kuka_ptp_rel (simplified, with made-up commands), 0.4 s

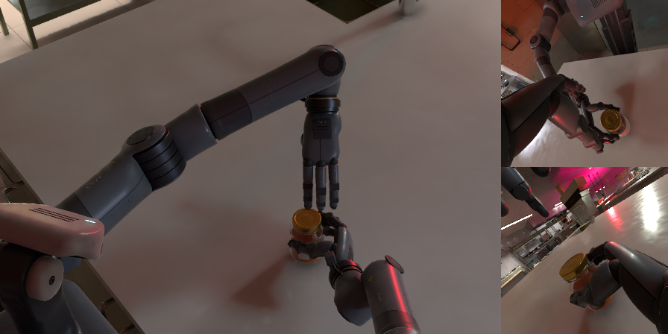R joints 76 24 -94 58 -136 -19 -57, 625 183 72, -18 94 -29, 98 19 4, 62, tips 18 8 124, 27 87 125, 6 87 125, -16 86 121. L joints 83 37 -47 46 110 -115 -97, 635 173 222, 2 1 -100, 68 73 2, 96, tips 17 13 122, 29 -106 123, 6 -107 125, -18 -107 121. Torso joints 725. Camera -39 -511 1153, 45 58 -68, 76 -65 -5

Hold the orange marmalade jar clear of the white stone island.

R: PTP_REL {A1 -0.81, A2 -0.68, A3 0.00, A4 -1.09, A5 -0.26, A6 -0.61, A7 -0.35}
R: GRIP(47.3)
L: PTP_REL {A1 -0.07, A2 0.11, A3 0.03, A4 0.23, A5 0.06, A6 0.03, A7 0.11}
